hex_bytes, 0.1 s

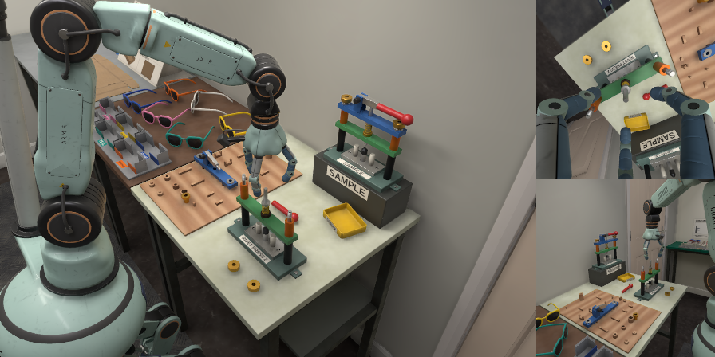R -6 591 758, 0 100 0, 36 0 93, 79, tips 0 -47 147, 41 24 147, -41 24 147. Base. Camera 813, 0 61 79, 100 0 0

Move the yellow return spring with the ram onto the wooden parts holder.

7FF8008198008008007C680084C8007CB7DC8008387E47FF800800800
